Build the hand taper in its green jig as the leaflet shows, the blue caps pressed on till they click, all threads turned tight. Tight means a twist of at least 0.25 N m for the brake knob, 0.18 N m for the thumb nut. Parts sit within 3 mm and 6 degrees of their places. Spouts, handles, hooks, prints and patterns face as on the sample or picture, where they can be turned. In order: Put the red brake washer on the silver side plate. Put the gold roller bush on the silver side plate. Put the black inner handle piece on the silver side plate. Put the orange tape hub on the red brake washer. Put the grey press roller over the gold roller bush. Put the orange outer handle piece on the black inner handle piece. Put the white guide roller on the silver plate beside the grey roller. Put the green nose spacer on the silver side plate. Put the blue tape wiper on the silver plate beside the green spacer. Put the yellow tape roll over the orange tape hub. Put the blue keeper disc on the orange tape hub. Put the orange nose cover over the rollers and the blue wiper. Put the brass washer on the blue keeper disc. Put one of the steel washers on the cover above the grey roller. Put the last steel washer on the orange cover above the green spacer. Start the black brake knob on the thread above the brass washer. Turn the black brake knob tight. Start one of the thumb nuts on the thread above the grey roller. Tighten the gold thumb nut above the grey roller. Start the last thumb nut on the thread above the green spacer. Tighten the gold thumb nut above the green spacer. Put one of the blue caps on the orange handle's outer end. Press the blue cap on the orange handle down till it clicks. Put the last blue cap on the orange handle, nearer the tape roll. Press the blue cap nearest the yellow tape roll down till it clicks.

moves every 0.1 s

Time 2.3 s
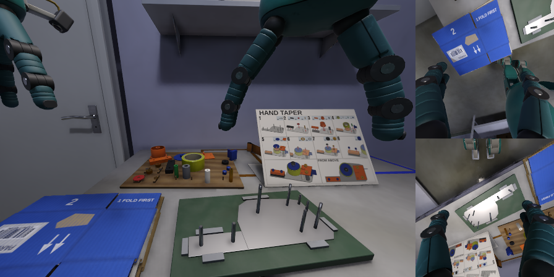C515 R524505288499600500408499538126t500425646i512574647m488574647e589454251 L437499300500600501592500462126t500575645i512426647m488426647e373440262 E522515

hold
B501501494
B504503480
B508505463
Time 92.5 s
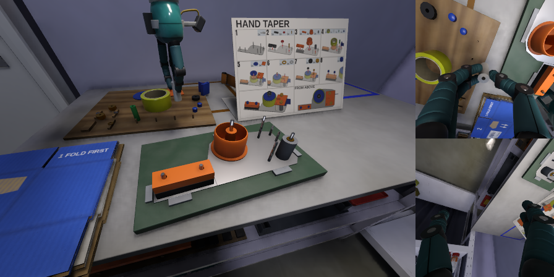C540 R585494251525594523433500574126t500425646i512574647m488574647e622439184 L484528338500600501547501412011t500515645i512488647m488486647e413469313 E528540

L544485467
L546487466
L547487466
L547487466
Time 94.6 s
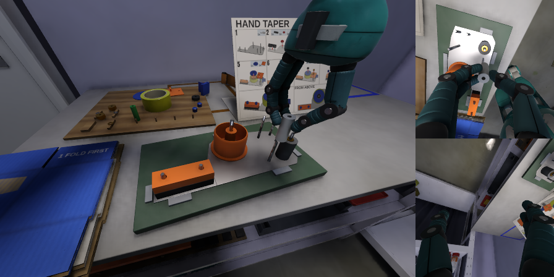C540 R585494251525594523433500574126t500425646i512574647m488574647e622439184 L537531300499600501547501411011t500515645i512488647m488486647e464475313 E528540

L499504502500500503500
L500504502500500503500
L500502501
Lm500505498
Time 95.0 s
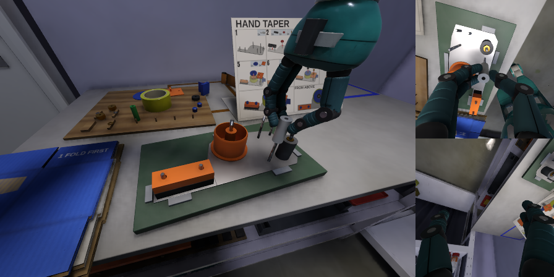C540 R585494251525594523433500574126t500425646i512574647m488574647e622439184 L536532301496600500546502411011t500515645i512488647m488486647e465475313 E528540

hold
hold
L500502500
L500504500
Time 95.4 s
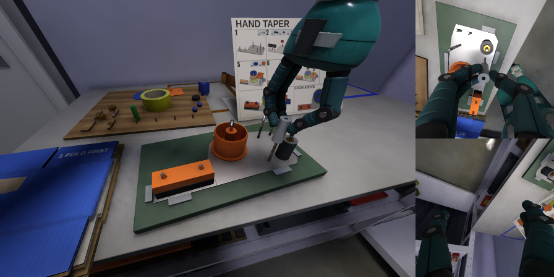C540 R585494251525594523433500574126t500425646i512574647m488574647e622439184 L536532301496600500546502411011t500515645i512488647m488486647e465475313 E528540

L500505500
L500505500m500505498
L500510500
L500515500
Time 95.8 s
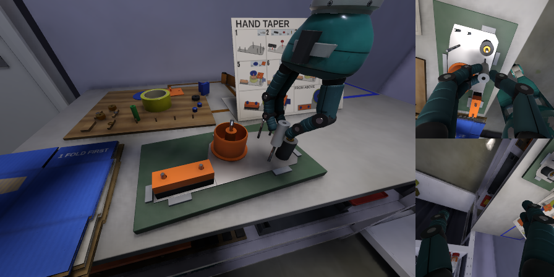C540 R585494251525594523433500574126t500425646i512574647m488574647e622439184 L536535301496600501546502411011t500515645i512488647m488486647e465477313 E528540

L500518500
L500519500
L500518500t500495498m500506498
L500516500i500503499
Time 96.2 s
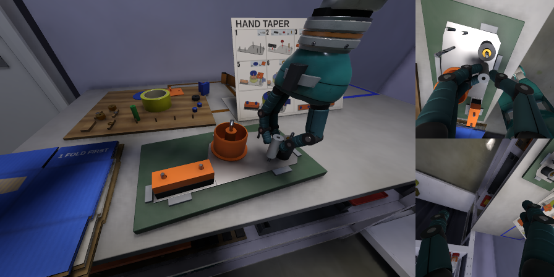C540 R585494251525594523433500574126t500425646i512574647m488574647e622439184 L536543300496600500546502411011t500515645i512488647m488486647e465481312 E528540

L500511500
L499507500
Lt500494498
hold
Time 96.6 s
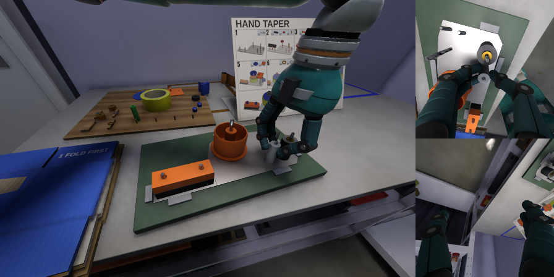C540 R585494251525594523433500574126t500425646i512574647m488574647e622439184 L536547300496600501546502411011t500515645i512488647m488486647e465483311 E528540

L500500500
hold
Lt500496498m500504498
Lt500499500i500501500m500502500
Lt500501500i500499500m500499500
Lt500502500i500498500m500498500
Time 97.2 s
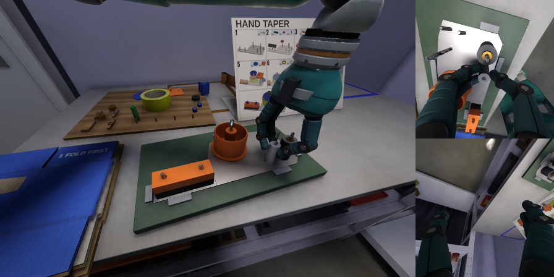C540 R585494251525594523433500574126t500425646i512574647m488574647e622439184 L536547301496600501546502411013t500517646i512487647m488485647e465483311 E528540

Lt500503500i500496500m500497500
Lt500504500i500495500m500496500
Li500494500m500496500
hold
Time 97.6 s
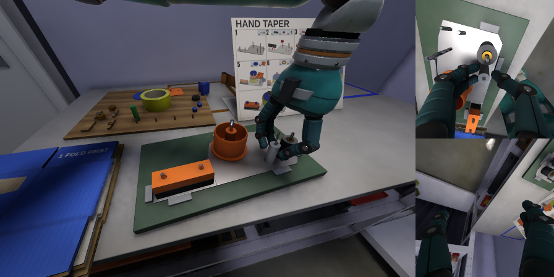C540 R585494251525594523433500574126t500425646i512574647m488574647e622439184 L536547301496600501546502411022t500521646i512482647m488481647e465483311 E528540

hold
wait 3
L500499500
L500494500
L500488500500499499500
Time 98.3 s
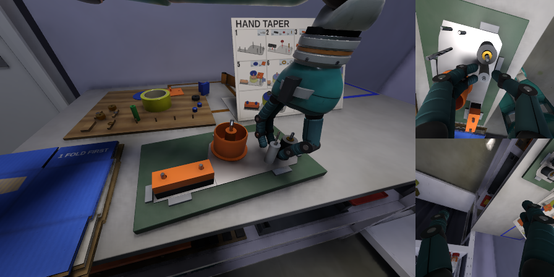C540 R585494251525594523433500574126t500425646i512574647m488574647e622439184 L536547300496600501546502411023t500521646i512480647m488480647e465482311 E528540

L500478500499499497500
L499470500499500497500
L499466501
L498466501500500499500
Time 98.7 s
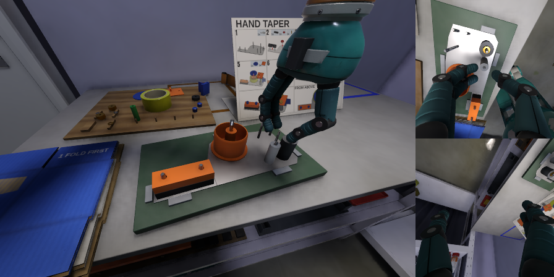C540 R585494251525594523433500574126t500425646i512574647m488574647e622439184 L536536300499600500547500412023t500521646i512480647m488480647e463476313 E528540

L489471506500499500500
L477479512500498500500
L463490519500496500500
L453499524500495500500
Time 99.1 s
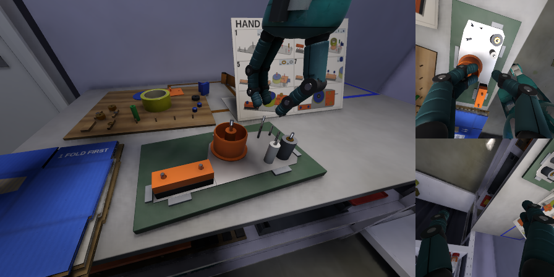C540 R585494251525594523433500574126t500425646i512574647m488574647e622439184 L529525304500600500549500413023t500521646i512480647m488480647e453471316 E528540

L448505526500494501500
L447506527500494500500
L447506527499494500500
L447506527499494501500
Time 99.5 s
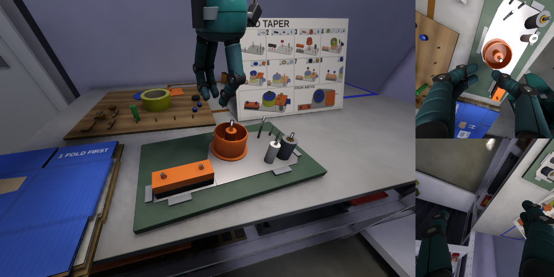C540 R585494251525594523433500574126t500425646i512574647m488574647e622439184 L504527317500600500557500418023t500521646i512480647m488480647e429471317 E528540

L447506527500494500500
L447506527500494500500
L447506527500494500500
L447506528500494501500
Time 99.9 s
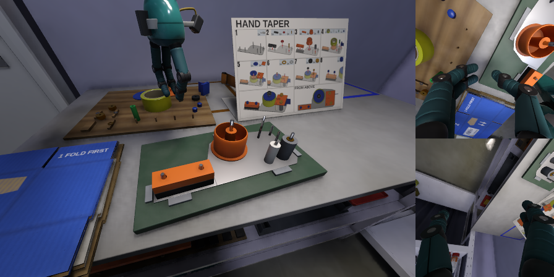C540 R585494251525594523433500574126t500425646i512574647m488574647e622439184 L480530329500600500564500423023t500521646i512480647m488480647e408468311 E528540

L447506527500494501500
L448506527500495500500
L449507527500495500500
L453509525500495500500
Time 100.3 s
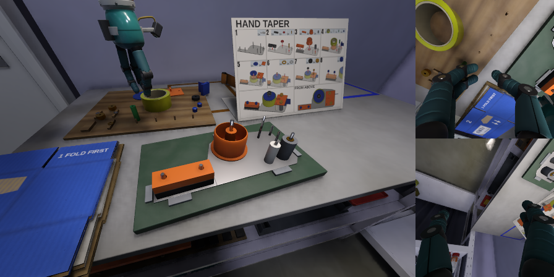C540 R585494251525594523433500574126t500425646i512574647m488574647e622439184 L460532339500600499570500428023t500521646i512480647m488480647e393464303 E528540

L463514519501495500500
L474518513
L486518507
L496514502500499500500
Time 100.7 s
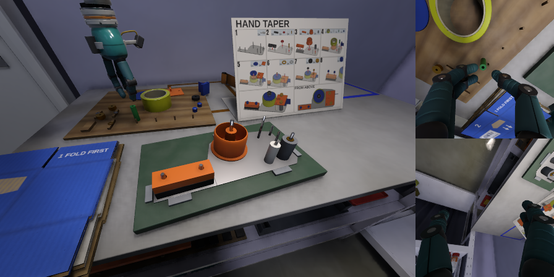C540 R585494251525594523433500574126t500425646i512574647m488574647e622439184 L445539347500600500573500432023t500521646i512480647m488480647e389465300 E528540

L501508500
L501502500
hold
hold
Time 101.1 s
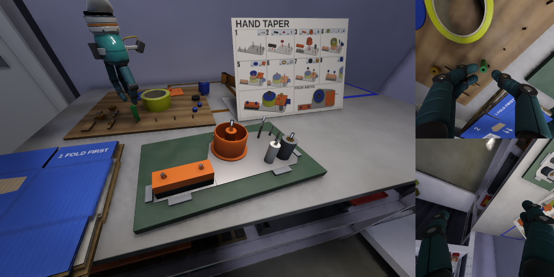C540 R585494251525594523433500574126t500425646i512574647m488574647e622439184 L445541347500600500574500433023t500521646i512480647m488480647e389466300 E528540

L499505499
L499510499
L500516499
L500519500
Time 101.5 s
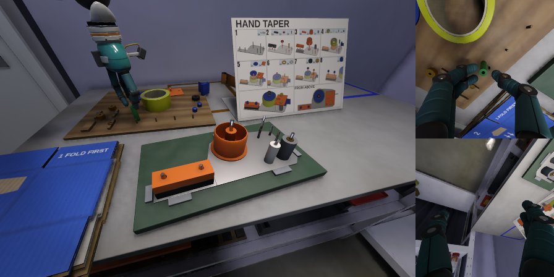C540 R585494251525594523433500574126t500425646i512574647m488574647e622439184 L445546346500600500574500433023t500521646i512480647m488480647e389467300 E528540

L500517500e502504502
L500511500
hold
L500501500
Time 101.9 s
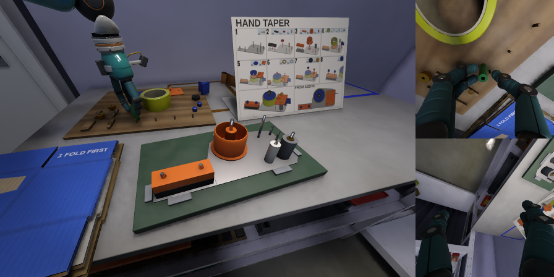C540 R585493251525594523433500574126t500425646i512574647m488574647e622439184 L444550346500600500574500433023t500521646i512480647m488480647e390468301 E528540

hold
hold
Lt500495500i500504500m500505500
Li500505500m500506500
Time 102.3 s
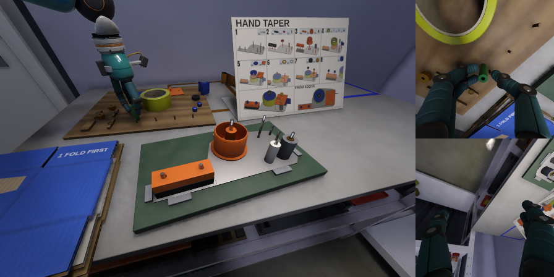C540 R585493251525594523433500574126t500425646i512574647m488574647e622439184 L444550346500600500574500433019t500519646i512482647m488482647e390468301 E528540

Lt500495500i500505500m500506500
Lt500495500i500505500m500507500
Lt500495500i500505500m500506500
Lt500495500i500505500m500507499
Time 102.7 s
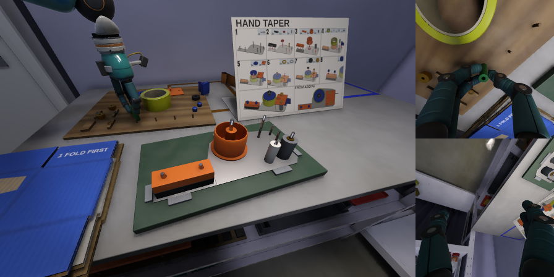C540 R585493251525594523433500574126t500425646i512574647m488574647e622439184 L444550346500600500574500433007t500513646i512488647m488489648e390468301 E528540

Lt500499500i500505500m500502499
Li500506500
Lt500497499i500501500m500503499
Lt500493497i500502498m500506498
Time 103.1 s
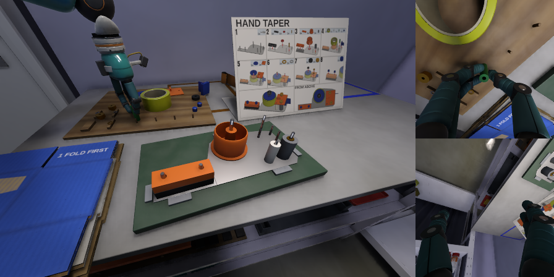C540 R585493251525594523433500574126t500425646i512574647m488574647e622439184 L444550346500600500574500433006t500513646i512490647m488490647e390468301 E528540

L500499500i500501499m500505499
L500495500t500495498
L500490500i500503499
L500481500m500505498
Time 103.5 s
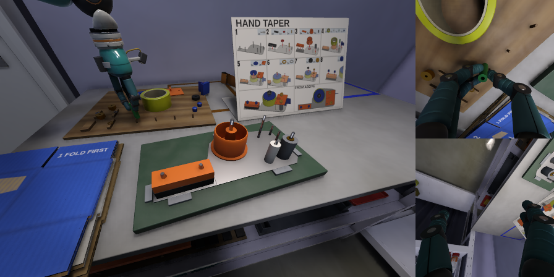C540 R585493251525594523433500574126t500425646i512574647m488574647e622439184 L444547346500600500574500433005t500512646i512490647m488490648e390467300 E528540

L502474499
L513472494
L526474489
L540479484
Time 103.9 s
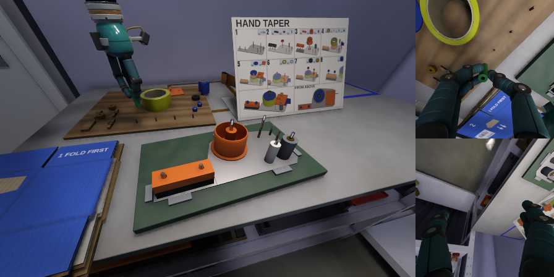C540 R585493251525594523433500574126t500425646i512574647m488574647e622439184 L452535343500600500574500433005t500512646i512490647m488490648e390464301 E528540

L549484481
L553486479
L554486478
L554487478
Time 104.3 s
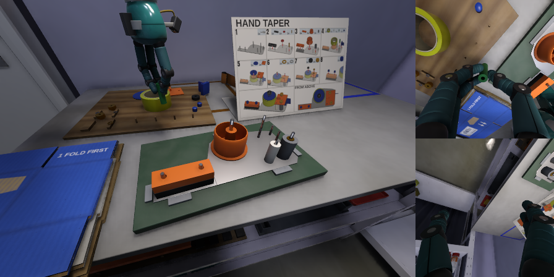C540 R585493251525594523433500574126t500425646i512574647m488574647e622439184 L476529334500600500574500433005t500512646i512490647m488490648e403467309 E528540

L554487478
L555487478
L555487479e550500514
L555487479e553497510
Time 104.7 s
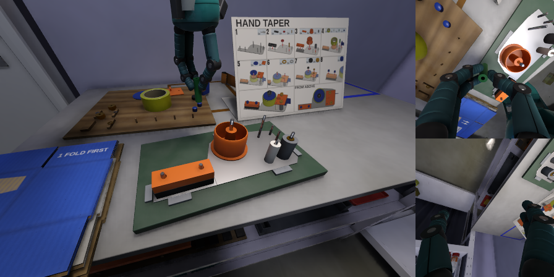C540 R585493251525594523433500574126t500425646i512574647m488574647e622439184 L497524326500600500574500433005t500512646i512490647m488490648e423469316 E528540

L555487480
L556487484
L557489489
L556491497
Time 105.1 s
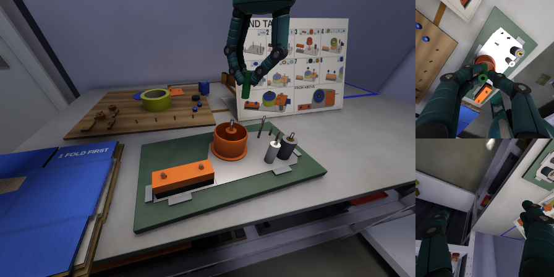C540 R585494251525594523433500574126t500425646i512574647m488574647e622439184 L525518319500600500574500433005t500512646i512490647m488490648e447468317 E528540

L550498503
L532513504
L513525502i500504498m500505498
L502524501
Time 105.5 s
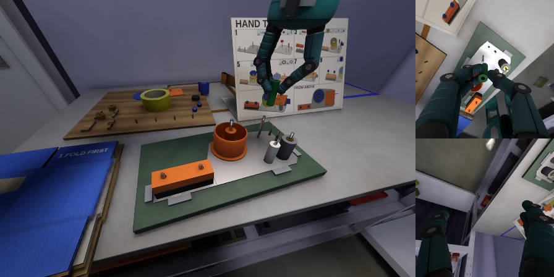C540 R585494251525594523433500574126t500425646i512574647m488574647e622439184 L536525320500600500574500433005t500512646i512490647m488490647e462469315 E528540

L500516500
L500507500t500496499i500502499
L500503500
hold
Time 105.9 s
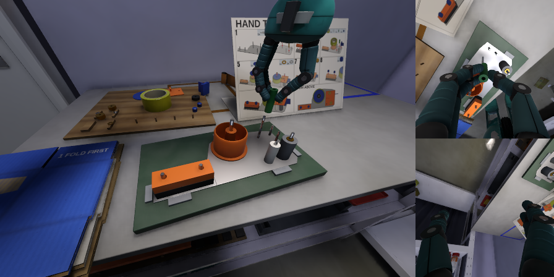C540 R585494251525594523433500574126t500425646i512574647m488574647e622439184 L536528320500600500574500433005t500513646i512490647m488490647e461472314 E528540

hold
L499502501500500501500
L499504501499500502500
L499505501499500502500
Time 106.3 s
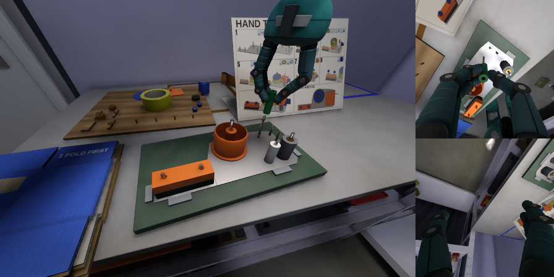C540 R585494251525594523433500574126t500425646i512574647m488574647e622439184 L536529320499600499574500433005t500513646i512490647m488490647e462472314 E528540

L499505501499500502500
hold
hold
hold
L500502500
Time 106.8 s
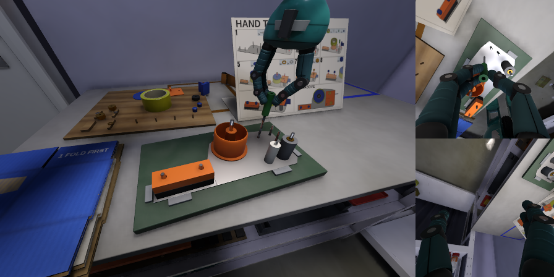C540 R585494251525594523433500574126t500425646i512574647m488574647e622439184 L536530320497600498574501433005t500513646i512490647m488490647e463472314 E528540

L500504500
L500506500
L500507500
L500513500
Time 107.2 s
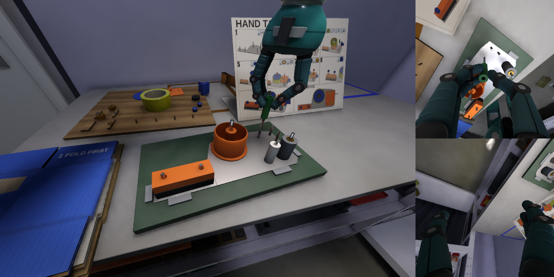C540 R585494251525594523433500574126t500425646i512574647m488574647e622439184 L535532320497600498574501433005t500513646i512490647m488490647e463474314 E528540

L500518500
L500521500
L499522500
L500521500
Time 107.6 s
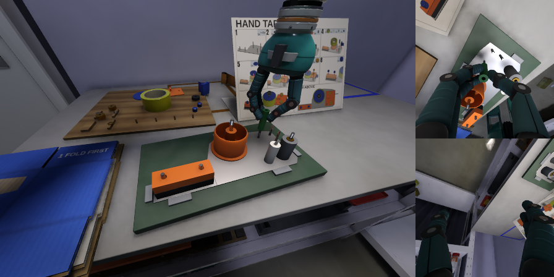C540 R585494251525594523433500574126t500425646i512574647m488574647e622439184 L535541320497600498574501433005t500513646i512490646m488490647e463478313 E528540

L500519500
L500513500
L500507500
L500503500
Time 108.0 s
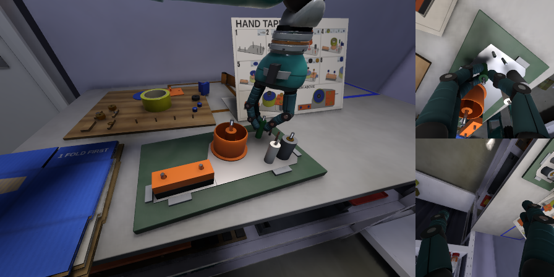C540 R585494251525594523433500574126t500425646i512574647m488574647e622439184 L535546320497600499574501433005t500513646i512490646m488490647e463481312 E528540

hold
hold
Lt500497499m500503499
Lt500499500i500501500m500501500
Lt500501500i500499500m500499500
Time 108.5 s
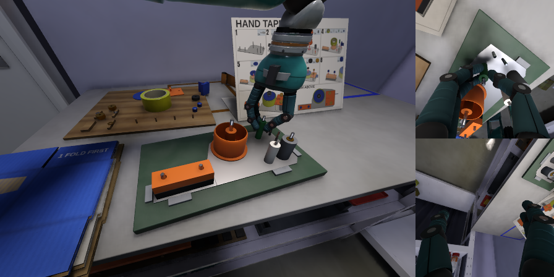C540 R585494251525594523433500574126t500425646i512574647m488574647e622439184 L535547320497600499574501433005t500513646i512490646m488490647e463481312 E528540

Lt500502500i500498500m500498500
Lt500503500i500496500m500497500
Lt500504500i500495500m500496500
Lt500511499i500488500m500488499
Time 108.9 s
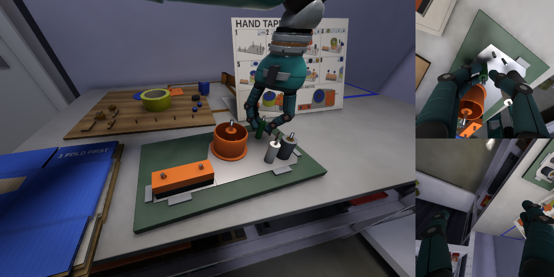C540 R585494251525594523433500574126t500425646i512574647m488574647e622439184 L535547320497600499574501433011t500516646i512487647m488487648e463481312 E528540

Lt500517499i500481500m500481499
Lt500517499i500482500m500481499
hold
Lt500505500m500494500
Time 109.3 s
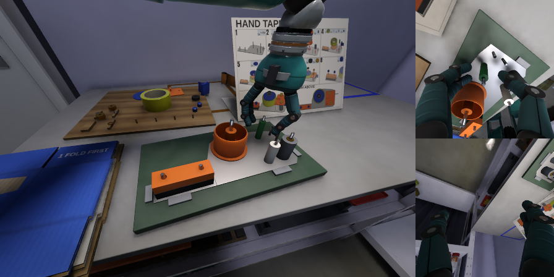C540 R585494251525594523433500574126t500425646i512574647m488574647e622439184 L535547320497600499574501433049t500534645i512468647m488468647e463481312 E528540

hold
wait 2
L500499500
L500495500
L500489500
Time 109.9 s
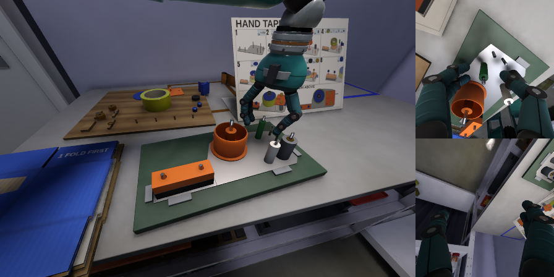C540 R585494251525594523433500574126t500425646i512574647m488574647e622439184 L535546320497600499574501433053t500536646i512466647m488466647e463481312 E528540

L499479500501500499500
L499471500501500498500
L499466500501500498500
L496467499500498499500
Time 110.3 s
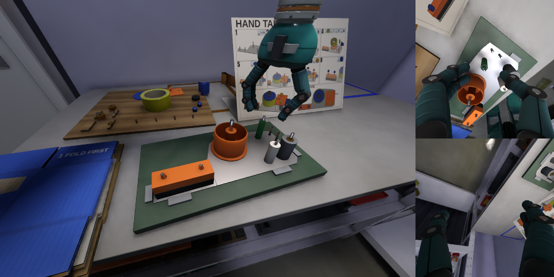C540 R585494251525594523433500574126t500425646i512574647m488574647e622439184 L535535320499600500574500433053t500536646i512466647m488466647e461475314 E528540

L481474497500488500500
L464484496500476500500
L451493500500466500500
L445498506500460500500
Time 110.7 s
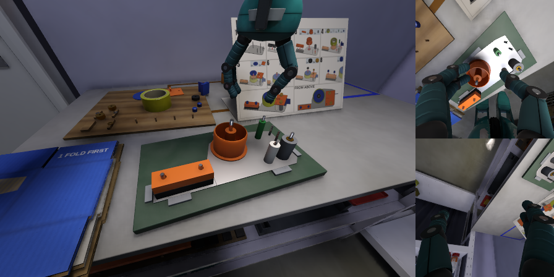C540 R585494251525594523433500574126t500425646i512574647m488574647e622439184 L522527320500600501592500460053t500536646i512466647m488466647e447471317 E528540

L444500514499458501500
L446500519499458501500
L448500522499459501500
L451500522500461500500
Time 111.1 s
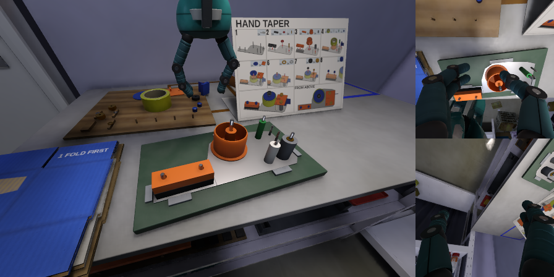C540 R585494251525594523433500574126t500425646i512574647m488574647e622439184 L498527327500600500598500521053t500536646i512466647m488466647e424470316 E528540

L458501519500466500500
L467501514500473501500
L478500510500482501500
L487500507500489500500
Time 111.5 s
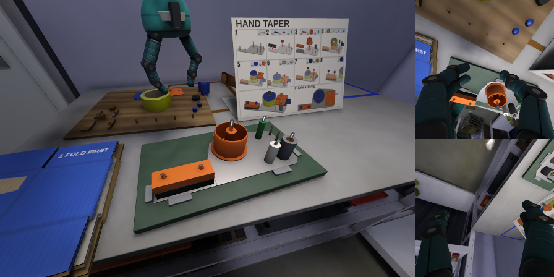C540 R585494251525594523433500574126t500425646i512574647m488574647e622439184 L483527333500600500581500559053t500536646i512466647m488466647e411468312 E528540

L494500503
L498500501
L500500500500500500500
hold
B501500500
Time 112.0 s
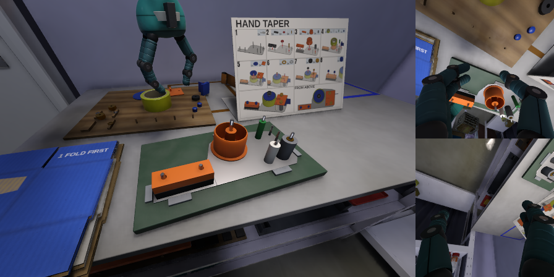C540 R585494251525594523433500574126t500425646i512574647m488574647e622439184 L481527334500600500578500562053t500536646i512466647m488466647e410468312 E528540

B510500500
B524500500
B539500500
B548499500
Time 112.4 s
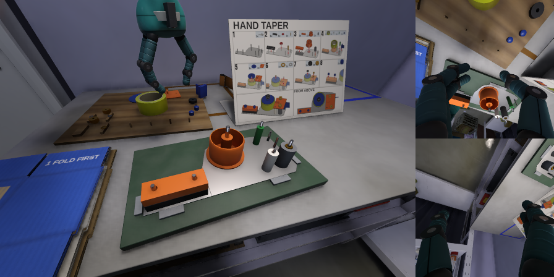C540 R585493256526594523433500574126t500425646i512574647m488574647e623439190 L482526340500600501578499562053t500536646i512466647m488466647e411468319 E528540

B548499500
B539500499
B524500499
hold
